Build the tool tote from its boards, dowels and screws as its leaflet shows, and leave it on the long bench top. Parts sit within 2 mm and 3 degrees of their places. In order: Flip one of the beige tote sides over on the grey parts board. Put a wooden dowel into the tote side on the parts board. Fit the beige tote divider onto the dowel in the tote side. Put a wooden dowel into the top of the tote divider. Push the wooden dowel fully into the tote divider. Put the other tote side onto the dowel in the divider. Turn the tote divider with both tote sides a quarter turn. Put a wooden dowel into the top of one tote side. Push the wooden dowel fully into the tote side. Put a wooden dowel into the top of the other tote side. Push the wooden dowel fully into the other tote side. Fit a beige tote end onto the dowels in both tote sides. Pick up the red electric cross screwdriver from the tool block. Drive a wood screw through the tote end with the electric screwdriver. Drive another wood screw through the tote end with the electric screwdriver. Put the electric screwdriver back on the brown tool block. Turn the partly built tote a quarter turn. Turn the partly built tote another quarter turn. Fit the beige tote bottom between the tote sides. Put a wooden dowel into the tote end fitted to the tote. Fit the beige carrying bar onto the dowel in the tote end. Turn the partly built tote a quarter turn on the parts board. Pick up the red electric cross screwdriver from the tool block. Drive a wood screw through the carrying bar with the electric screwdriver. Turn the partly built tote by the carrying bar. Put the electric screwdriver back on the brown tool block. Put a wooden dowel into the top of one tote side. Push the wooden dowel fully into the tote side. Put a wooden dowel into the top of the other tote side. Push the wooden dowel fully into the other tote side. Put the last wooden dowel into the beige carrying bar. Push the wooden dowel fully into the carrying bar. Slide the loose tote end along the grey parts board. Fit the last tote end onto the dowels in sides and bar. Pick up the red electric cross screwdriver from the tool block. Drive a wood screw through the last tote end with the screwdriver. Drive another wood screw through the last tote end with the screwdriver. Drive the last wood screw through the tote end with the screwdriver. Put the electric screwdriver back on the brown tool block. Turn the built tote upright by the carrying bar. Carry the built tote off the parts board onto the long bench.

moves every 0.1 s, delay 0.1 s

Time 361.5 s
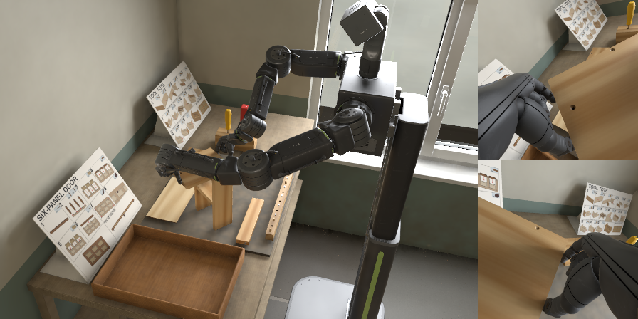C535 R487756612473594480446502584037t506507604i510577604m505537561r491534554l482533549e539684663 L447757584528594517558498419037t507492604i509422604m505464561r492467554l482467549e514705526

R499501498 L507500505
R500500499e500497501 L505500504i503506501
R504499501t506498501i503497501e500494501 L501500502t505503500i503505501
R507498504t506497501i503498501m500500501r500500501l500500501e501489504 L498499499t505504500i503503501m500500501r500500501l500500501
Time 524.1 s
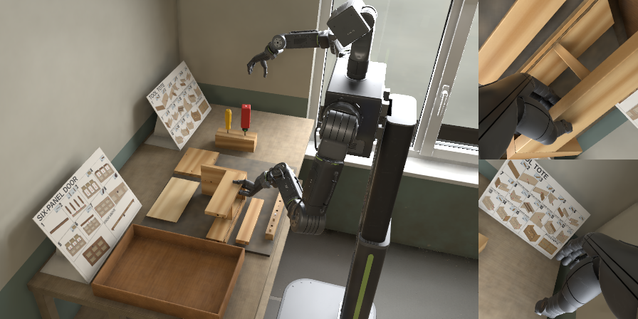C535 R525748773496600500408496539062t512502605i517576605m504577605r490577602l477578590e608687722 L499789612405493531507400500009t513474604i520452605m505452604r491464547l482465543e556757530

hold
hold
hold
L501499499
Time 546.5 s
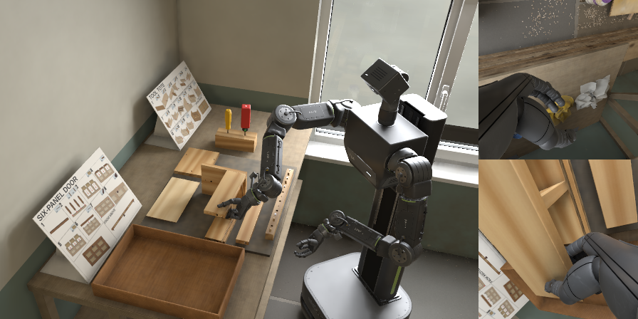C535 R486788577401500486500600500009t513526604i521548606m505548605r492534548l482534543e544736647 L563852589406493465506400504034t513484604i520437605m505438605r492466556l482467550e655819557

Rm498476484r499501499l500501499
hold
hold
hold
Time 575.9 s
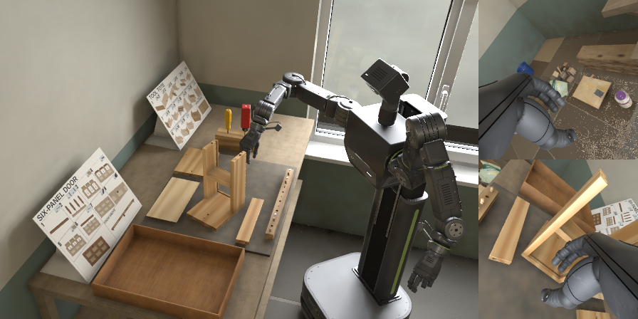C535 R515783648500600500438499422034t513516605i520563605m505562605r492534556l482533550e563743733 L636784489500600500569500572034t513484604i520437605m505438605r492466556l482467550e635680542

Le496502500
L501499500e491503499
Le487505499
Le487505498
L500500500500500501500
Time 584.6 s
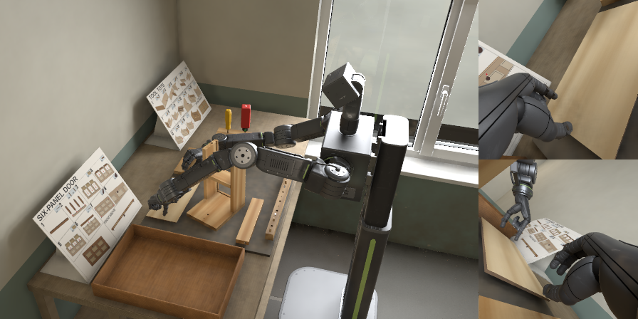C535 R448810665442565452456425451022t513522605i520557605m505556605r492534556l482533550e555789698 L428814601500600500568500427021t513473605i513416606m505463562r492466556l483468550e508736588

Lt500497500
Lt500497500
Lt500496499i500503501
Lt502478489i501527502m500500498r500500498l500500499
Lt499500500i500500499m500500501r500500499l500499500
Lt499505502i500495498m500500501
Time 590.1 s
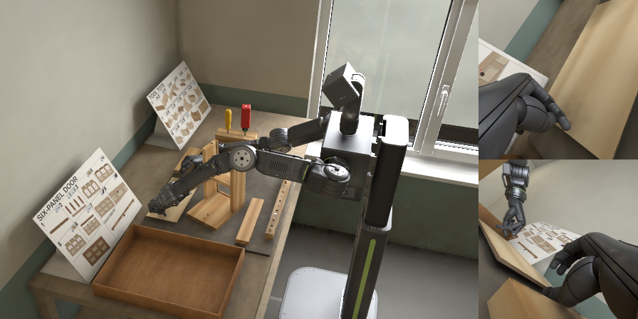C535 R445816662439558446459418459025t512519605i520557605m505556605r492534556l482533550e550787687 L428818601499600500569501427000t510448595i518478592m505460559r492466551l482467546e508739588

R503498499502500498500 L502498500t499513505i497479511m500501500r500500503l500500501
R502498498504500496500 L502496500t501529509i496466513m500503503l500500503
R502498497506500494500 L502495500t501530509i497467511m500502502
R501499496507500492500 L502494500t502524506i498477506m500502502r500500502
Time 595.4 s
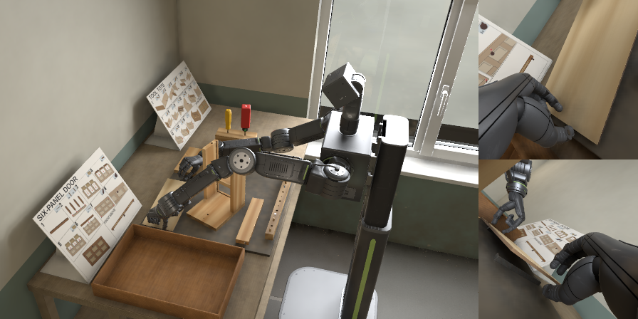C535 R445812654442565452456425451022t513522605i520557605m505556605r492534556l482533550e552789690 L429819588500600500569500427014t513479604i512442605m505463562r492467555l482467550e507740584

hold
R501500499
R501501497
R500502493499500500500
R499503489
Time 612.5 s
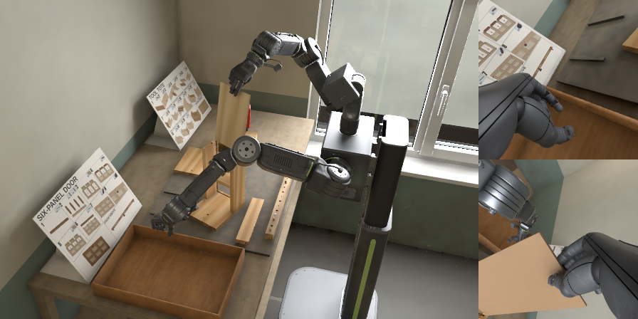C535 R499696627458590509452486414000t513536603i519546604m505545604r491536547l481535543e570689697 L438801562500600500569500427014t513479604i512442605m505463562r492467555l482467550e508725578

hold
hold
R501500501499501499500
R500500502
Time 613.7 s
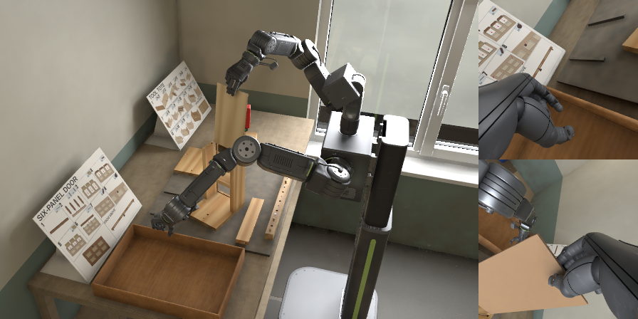C535 R496697629463593505450485415000t512536603i519545604m505545604r491536547l481535543e568691697 L438801562500600500569500427014t513479604i512442605m505463562r492467555l482467550e508725578

R495507505
R495506504499500498500
R497505503
hold
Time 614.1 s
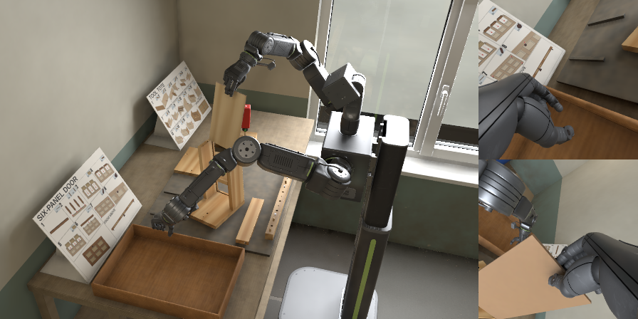C535 R495699630465594504450484415000t512536603i519545604m505545603r491536547l481535543e566692698 L438801562500600500569500427014t513479604i512442605m505463562r492467555l482467550e508725578

hold
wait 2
R500502501
R502502500
R504502499
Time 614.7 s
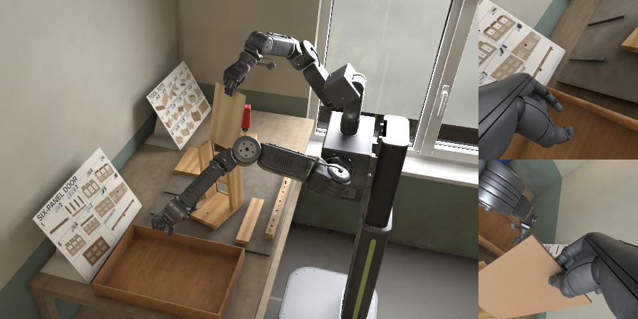C535 R495699630465594504450484415000t512536603i519545604m505545603r491536547l481535543e566693698 L438801562500600500569500427014t513479604i512442605m505463562r492467555l482467550e508725578

R505502498
R506501498499501499500
R507500497
R508499497
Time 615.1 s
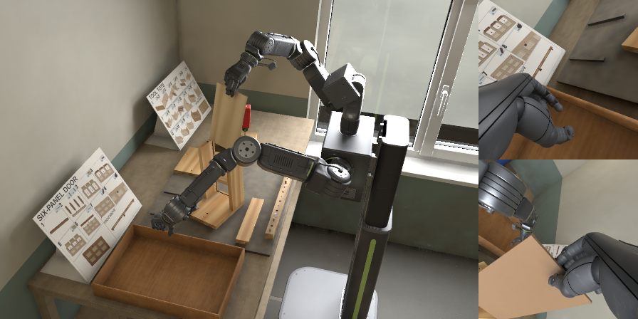C535 R496699629465594504449484415000t512536603i519545604m505545603r491536547l481535543e566692698 L438801562500600500569500427014t513479604i512442605m505463562r492467555l482467550e508725578

R508499496
R507499497
R506499497499501499500t507539471m498478485
R505498498
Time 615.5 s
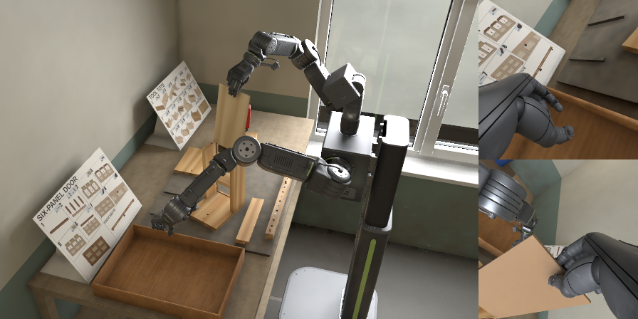C535 R498698628466594503449484416000t512536603i519545604m505545603r491536547l481535543e567692698 L438801562500600500569500427014t513479604i512442605m505463562r492467555l482467550e508725578

R505496499
R505496499500501500500
R504496500
hold
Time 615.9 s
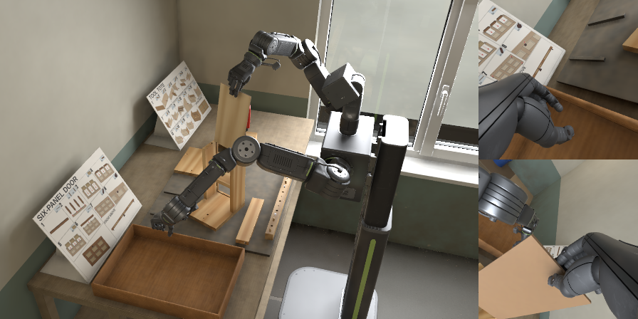C535 R499698627467594503448484416000t512535603i519545604m505545603r491536547l481535543e568691698 L438801562500600500569500427014t513479604i512442605m505463562r492467555l482467550e508725578

hold
hold
hold
R501499500499500499500
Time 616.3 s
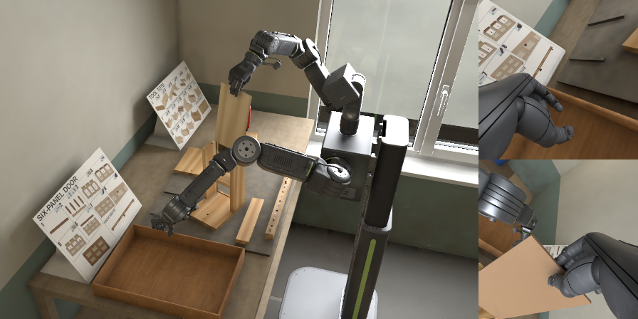C535 R499697627466594503447484417000t512535603i519545604m505545603r491536547l481535543e568691698 L438801562500600500569500427014t513479604i512442605m505463562r492467555l482467550e508725578

R501498500
R499498501499501498500
R498498502499501498500
R497498503499501497500
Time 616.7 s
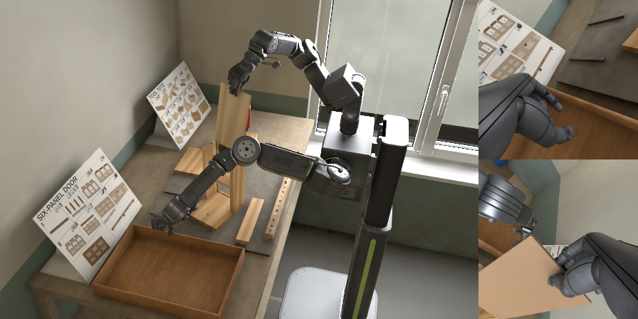C535 R499697627468595503447484417000t512535603i519545604m505545603r491536547l481535543e568691697 L438801562500600500569500427014t513479604i512442605m505463562r492467555l482467550e508725578

R497498503
R496498503498501497500e497500496
R496498502
R496498503498501497500
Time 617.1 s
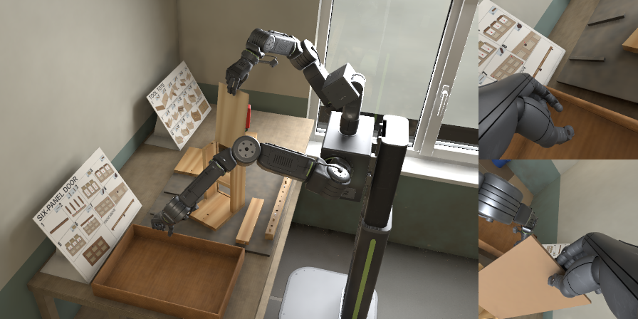C535 R497697628471596502445485418000t512535603i519545604m505545603r491536547l481535543e567691696 L438801562500600500569500427014t513479604i512442605m505463562r492467555l482467550e508725578

R497498502
R498498502499501498500
hold
R501499501
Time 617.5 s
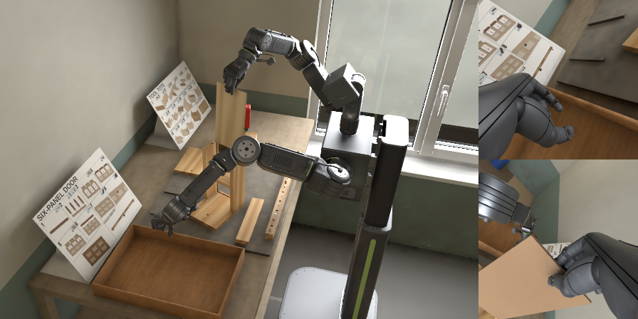C535 R495696629473596501444485418000t512535603i519545604m505545603r491536547l481535543e566691695 L438801562500600500569500427014t513479604i512442605m505463562r492467555l482467550e508725578

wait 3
R501500501499500499500
hold
R500501502
R500501502499500499500
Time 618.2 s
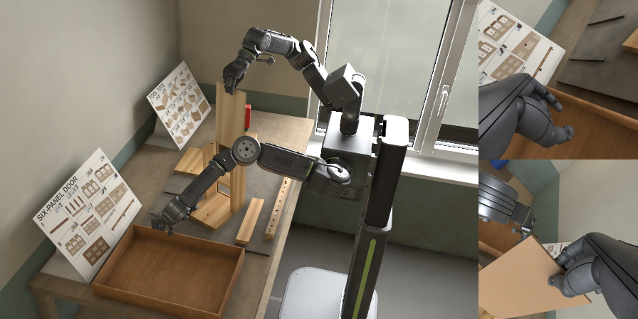C535 R495697629474597500444485419000t512535603i519545604m505545603r491536547l481535543e565691695 L438801562500600500569500427014t513479604i512442605m505463562r492467555l482467550e508725578

R500502502
hold
hold
R500502501500500499500
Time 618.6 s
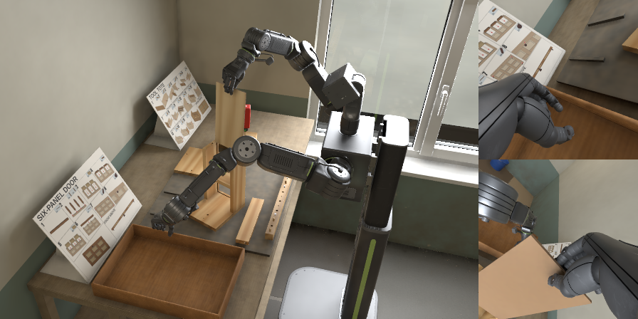C535 R495697629475597500444485419000t512535603i519545604m505545603r491536547l481535543e565692695 L438801562500600500569500427014t513479604i512442605m505463562r492467555l482467550e508725578

hold
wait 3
R501501501
R501500500
R501499500
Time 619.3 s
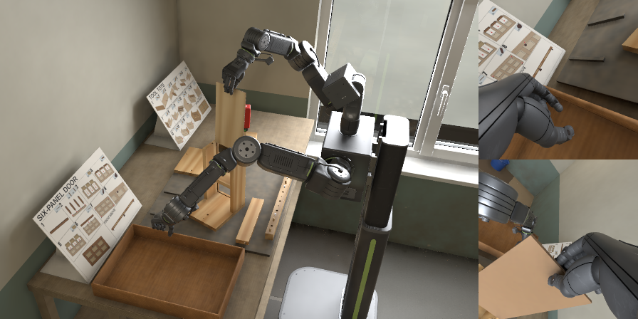C535 R495697629475597500444485419000t512535603i519545604m505545603r491536547l481535543e565692695 L438801562500600500569500427014t513479604i512442605m505463562r492467555l482467550e508725578

R501498500500501499500
hold
R502499500
R502500501
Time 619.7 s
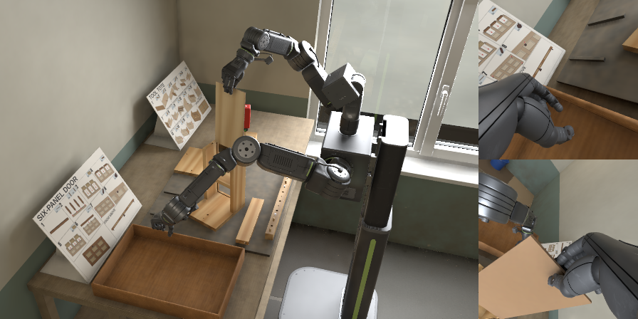C535 R495697629476597500443486419000t512535603i519545604m505545603r491536547l481535543e565692694 L438801562500600500569500427014t513479604i512442605m505463562r492467555l482467550e508725578

R502501501
R501502502
R501502501499501499500
R500502501
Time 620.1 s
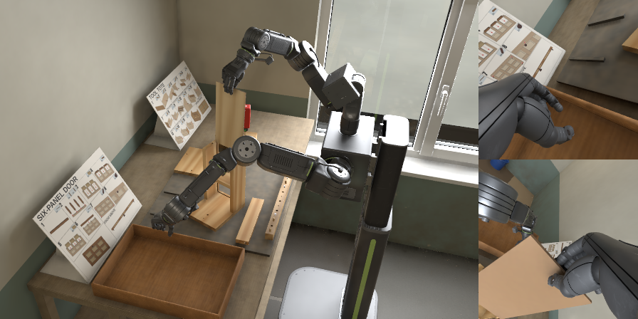C535 R495697630476597500443486419000t512535603i519545604m505545603r491536547l481535543e565692695 L438801562500600500569500427014t513479604i512442605m505463562r492467555l482467550e508725578

hold
hold
R500502501500500500500
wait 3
R500501501500500499500
R500500501
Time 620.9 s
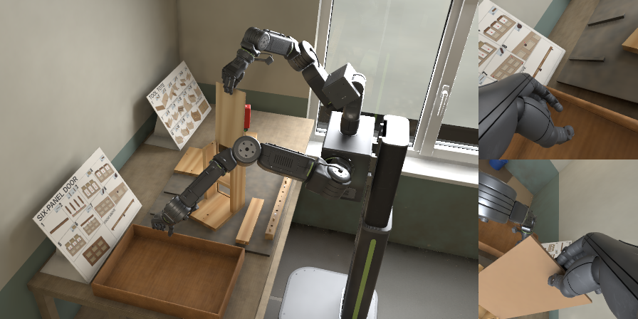C535 R495697629476597500442486420000t512535603i519545604m505545603r491536547l481535543e565692695 L438801562500600500569500427014t513479604i512442605m505463562r492467555l482467550e508725578

R501499501499500498500
R501500501499501499500
R502500501
hold
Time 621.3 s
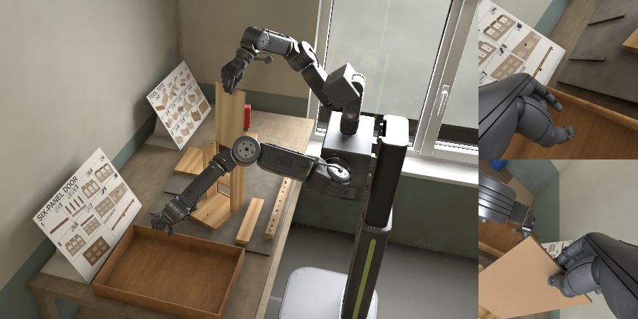C535 R494697630478597499442486420000t512535603i519545604m505545603r491536547l481535543e564692694 L438801562500600500569500427014t513479604i512442605m505463562r492467555l482467550e508725578

R502500501500501500500
hold
R501500501500501499500
R501501501
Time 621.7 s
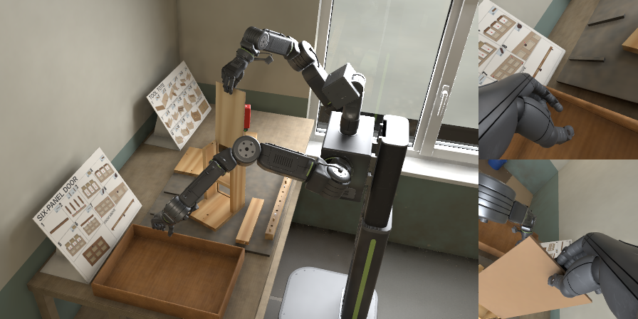C535 R494697630477597500441486420000t512535603i519545604m505545603r491536547l481535543e565692694 L438801562500600500569500427014t513479604i512442605m505463562r492467555l482467550e508725578

R501502501
hold
hold
R500502501
hold
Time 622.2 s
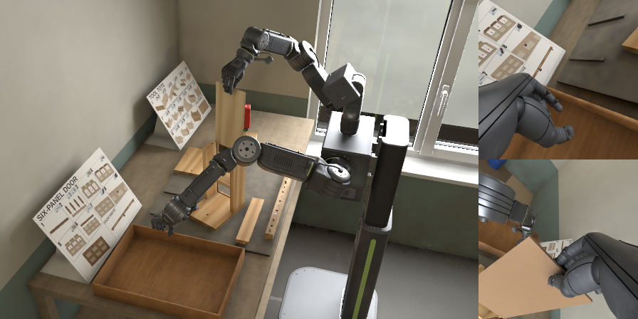C535 R495697630478598500441487421000t512535603i519545604m505545603r491536547l481535543e564692694 L438801562500600500569500427014t513479604i512442605m505463562r492467555l482467550e508725578

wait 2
R501502500
R501501500
R502500499
R502499499
R503499499501500500500
R503499499501501500500
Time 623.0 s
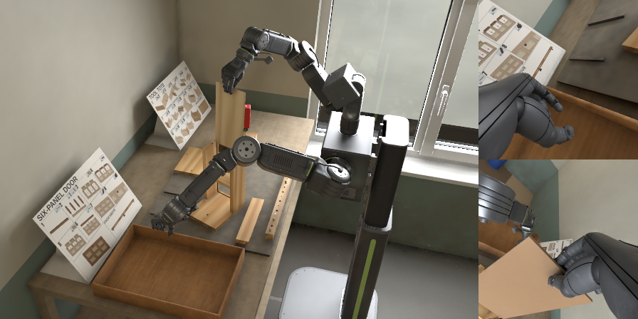C535 R495697630478598500441487421000t512535603i519545604m505545603r491536547l481535543e564692694 L438801562500600500569500427014t513479604i512442605m505463562r492467555l482467550e508725578

hold
hold
hold
hold
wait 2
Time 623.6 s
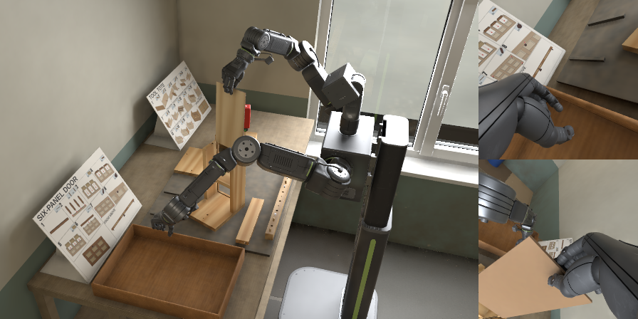C535 R495697629478598501440488421000t512535603i519545604m505545603r491536547l481535543e565691693 L438801562500600500569500427014t513479604i512442605m505463562r492467555l482467550e508725578

R502500500
R502501500
R502502501
Rt507540470i495476484
R502501501
hold
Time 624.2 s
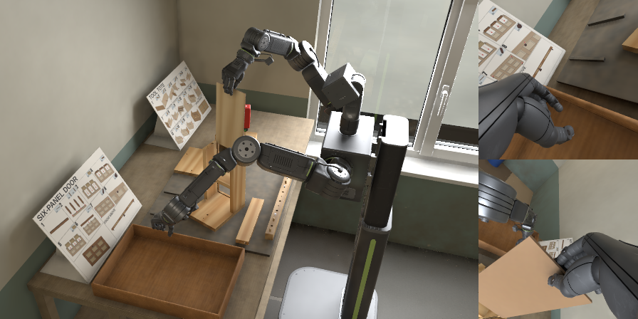C535 R495697629478598501440488421000t512535603i519545604m505545603r491536547l481535543e565691694 L438801562500600500569500427014t513479604i512442605m505463562r492467555l482467550e508725578

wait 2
R502500500
R501502501
R500505501499500499500
R499508502
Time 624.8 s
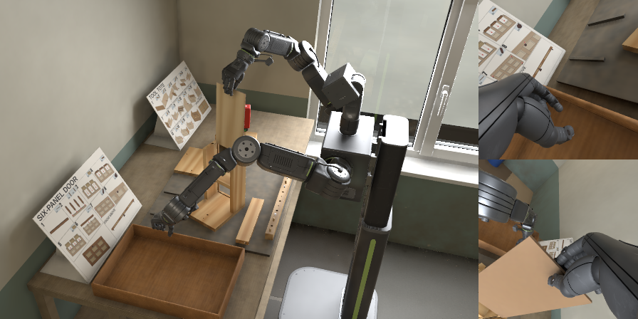C535 R495698629478598501440488421000t512535603i519545604m505545603r491536547l481535543e565692694 L438801562500600500569500427014t513479604i512442605m505463562r492467555l482467550e508725578

R499511502498500498500
R499514503e498505506
R499519503499499498500
R500525502
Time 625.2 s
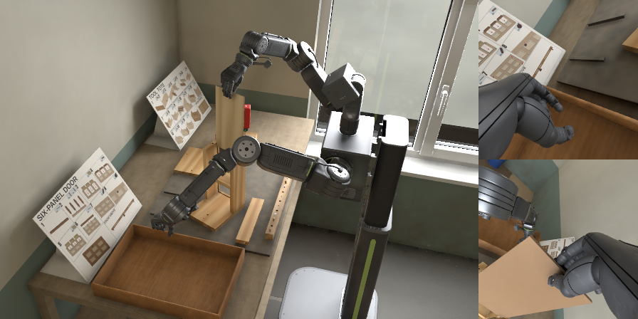C535 R494701630479598500440487421000t512535603i519545604m505545603r491536547l481535543e564693696 L438801562500600500569500427014t513479604i512442605m505463562r492467555l482467550e508725578

R501532501
R501537501
R502541501e498512515
R502542501e499511514
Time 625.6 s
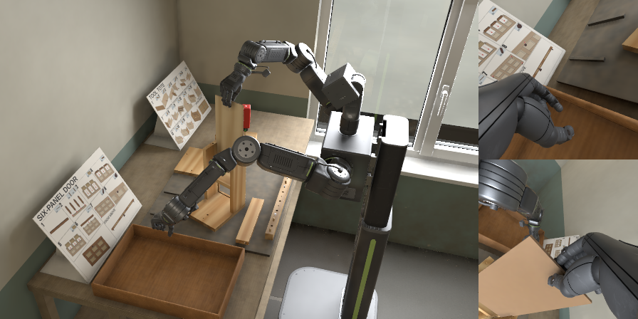C535 R493712630480598500440488421000t512535603i519545604m505545603r491536547l481535543e563696700 L438801562500600500569500427014t513479604i512442605m505463562r492467555l482467550e508725578

R502543500
R502543500
R502543500
R502543501e496513509
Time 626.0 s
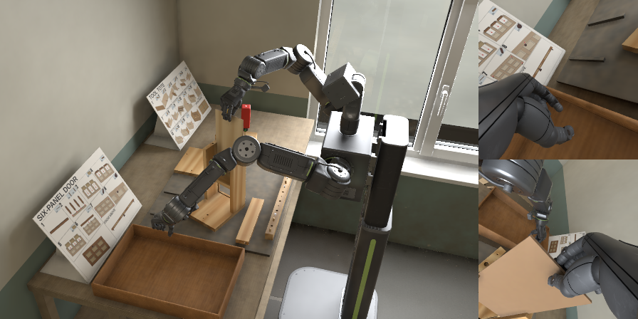C535 R494727630480598500440488421000t512535603i519545604m505545603r491536547l481535543e563700705 L438801562500600500569500427014t513479604i512442605m505463562r492467555l482467550e508725578

R502543501e497511508
R502543501
R502542500
R501540500
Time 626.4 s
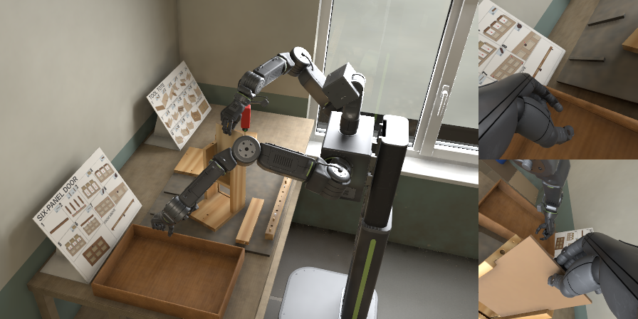C535 R494742630480598500440488421000t513535603i519545604m505545603r491536547l481535543e562704708 L438801562500600500569500427014t513479604i512442605m505463562r492467555l482467550e508725578

R501535501
R502528501e495508501
R502521501e497505500
R502514500
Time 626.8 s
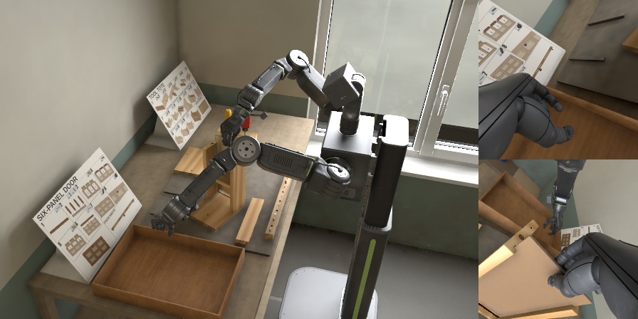C535 R494754630481598500440488421000t513535603i519545604m505545603r491536547l481535543e560708709 L438801562500600500569500427014t513479604i512442605m505463562r492467555l482467550e508725578

R502510500
R502507500
R501505500
R501503500
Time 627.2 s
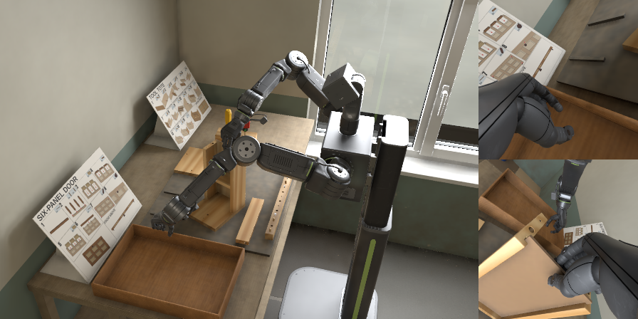C535 R494759630481598500440488421000t513535603i519545604m505545603r491536547l481535543e560708709 L438801562500600500569500427014t513479604i512442605m505463562r492467555l482467550e508725578

hold
hold
hold
R501500500
hold
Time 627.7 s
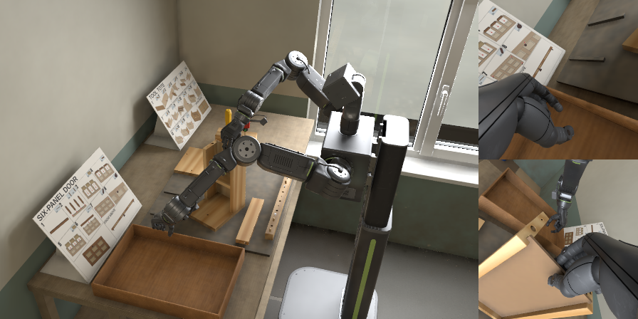C535 R494760630481598500440488421000t512535603i519545604m505545603r491536547l481535543e560708709 L438801562500600500569500427014t513479604i512442605m505463562r492467555l482467550e508725578

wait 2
Rt504527485i497485492m499486492
Rt500505498i499497499m500497499
R501500500500500500500t500499500i500501500m500501500
Rt500499500i500501500m500501500
R501500501t500499500i500502500m500502500
Rt500499500i500502500m500502500
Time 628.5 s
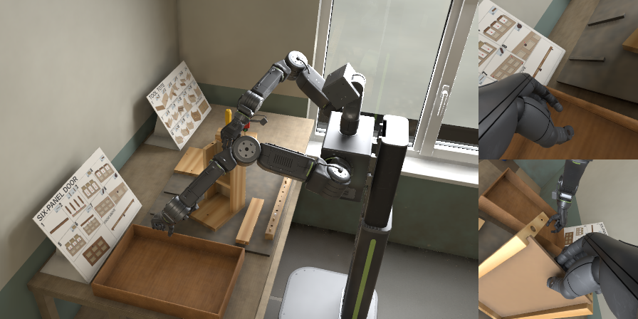C535 R494760630481598500440488421002t512533604i519547604m505547604r491536547l481535543e559708709 L438801562500600500569500427014t513479604i512442605m505463562r492467555l482467550e508725578

Rt500491500i500509500m500508500r500500501l500499502
Rt500490501i501510501m500509501r500497503
Ri501507501m500506501r500498505l501498505
Ri500502501r500499503l501499502
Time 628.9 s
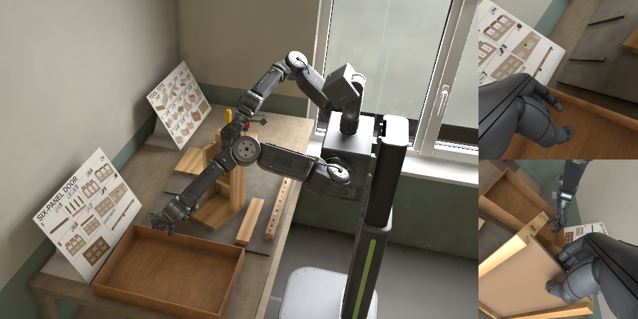C535 R494760630481598500440488421016t512526604i519555604m505554604r491535548l481534544e560709709 L438801562500600500569500427014t513479604i512442605m505463562r492467555l482467550e508725578

R502498500r500500502l501498503
R502495500r500500502l501499502
R502490500499500500500l500500503
R502482501r500500502l500500501
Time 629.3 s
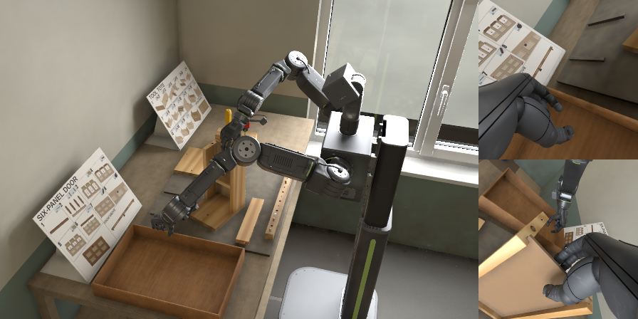C535 R494760630481598500440488421022t512522605i520557605m505556605r491533552l482532548e560708709 L438801562500600500569500427014t513479604i512442605m505463562r492467555l482467550e508725578

R502475502r500500502l500500501
R502471502
R502472501
R502477500
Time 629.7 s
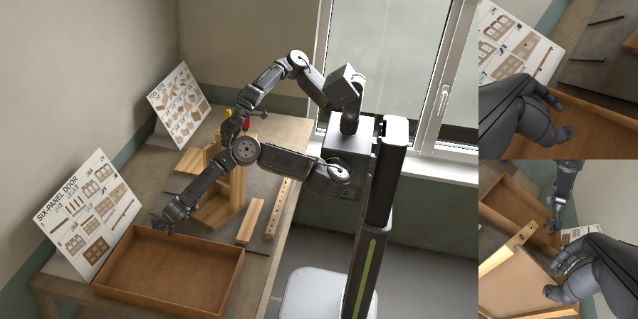C535 R494752631481598499440487421022t512522605i520557605m505556605r491533555l482532550e561707709 L438801562500600500569500427014t513479604i512442605m505463562r492467555l482467550e508725578

R502485500
hold
hold
hold
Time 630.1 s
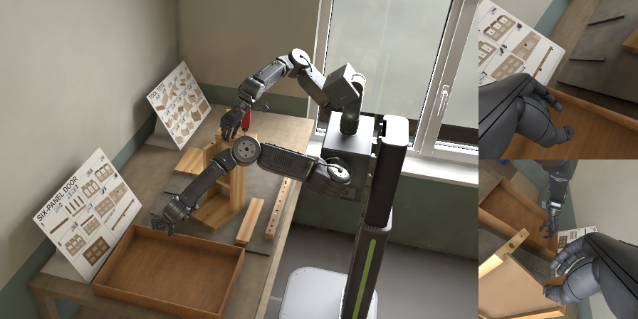C535 R494746631481598499440487421022t512522605i520557605m505556605r491533555l482532550e562706709 L438801562500600500569500427014t513479604i512442605m505463562r492467555l482467550e508725578

hold
B495496500
B484489500
R503498501 B470480500
Re500499499 B459473500
